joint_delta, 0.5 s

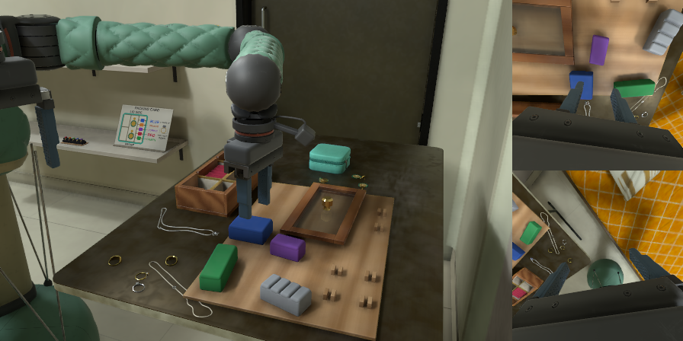R joints 100 34 -86 100 99 -97 67, 773 -67 249, 0 0 -100, 0 -100 0, 110. L joints 87 50 -87 97 88 -91 61, 824 291 95, 0 0 -100, 24 -97 0, 50. Torso joints 504. Camera 1320 -184 441, -67 64 -38, 70 72 -1

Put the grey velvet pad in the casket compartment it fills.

R503499502499503497501500 L506372497318491502400500 T493
